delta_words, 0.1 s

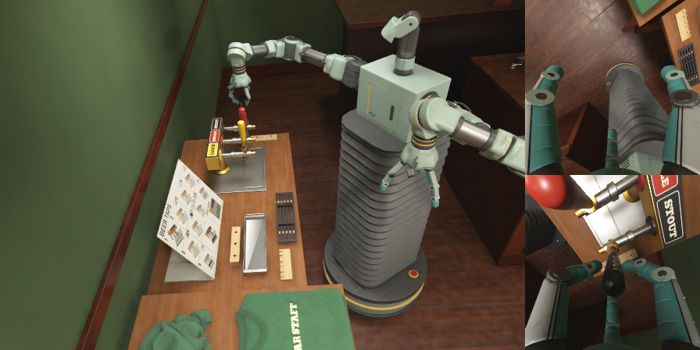R -163 876 1578, 0 100 2, -57 -1 82, 36, tips 0 -26 146, 22 13 146, -22 13 146. L 371 753 797, 0 100 0, -100 0 4, 142, tips 0 82 147, 71 -41 147, -71 -41 147. Base. Camera 1204, -5 65 76, 100 8 0

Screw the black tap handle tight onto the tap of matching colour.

R up 1 ccw 14 open 1t500500500i500500500m500500500 L right 0 B500500500
